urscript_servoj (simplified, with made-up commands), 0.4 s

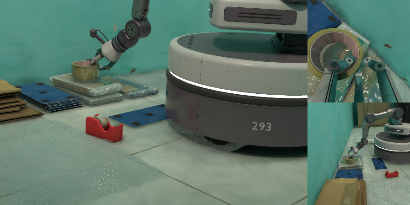R joints 27 88 86 -45 90, 531 -235 97, 69 -34 -64, -44 -90 1, 4, tips 0 -13 122, 5 3 119, -6 3 120. Torso joints 33. Camera 131 1460 478, 11 -95 -28, -99 -12 5
servoj([0.4628, 1.5325, 1.5072, -0.7773, 1.5631])
rq_move(247)
set_thumb([0.000, -0.013, 0.122])
set_index([0.005, 0.003, 0.119])
set_middle([-0.006, 0.003, 0.120])
set_torso([0.033])

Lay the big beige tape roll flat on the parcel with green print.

servoj([0.4634, 1.5722, 1.4664, -0.7759, 1.5637])
rq_move(240)
set_thumb([0.000, -0.015, 0.122])
set_index([0.008, 0.004, 0.120])
set_middle([-0.008, 0.004, 0.120])
